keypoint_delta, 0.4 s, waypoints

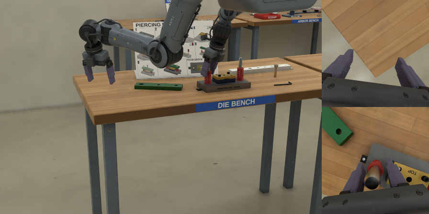R 208 484 1895, -25 94 23, 67 -1 74, 47. L -245 450 1664, 12 97 22, 89 -1 -45, 94. Base. Camera 566, 0 32 95, 100 1 0

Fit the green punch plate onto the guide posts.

R503497497499500500499500500 L500500500 B500500500
